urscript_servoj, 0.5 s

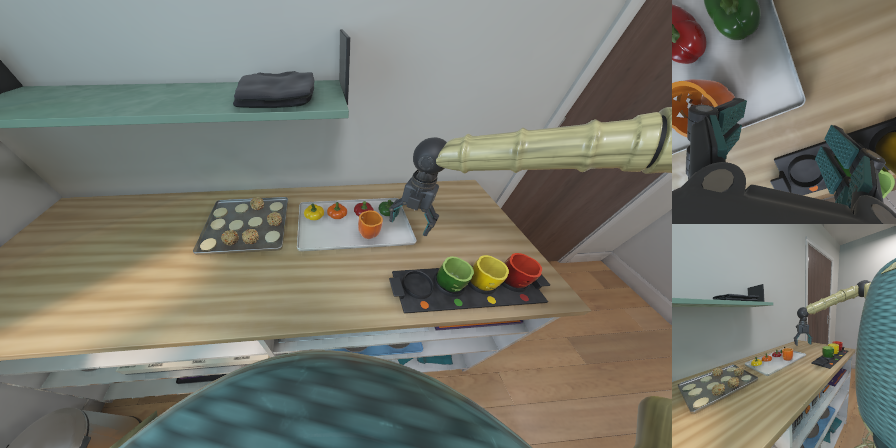R joints 119 38 57 114 -74 -69 89, 669 -124 932, 0 -1 -100, -39 -92 1, 97. Torso joints 587. Base. Head 11 45. Camera 130 14 1438, 69 13 -71, 19 -98 0
servoj([2.0820, 0.6672, 0.9925, 1.9874, -1.2931, -1.2122, 1.5572])
rq_move(33)
set_torso([0.587])
set_base([0.000, 0.000, 0.0000])
set_head([0.1878, 0.7926])

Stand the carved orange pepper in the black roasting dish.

servoj([2.0618, 0.4638, 1.0036, 1.8705, -1.2280, -1.1501, 2.0807])
set_torso([0.586])
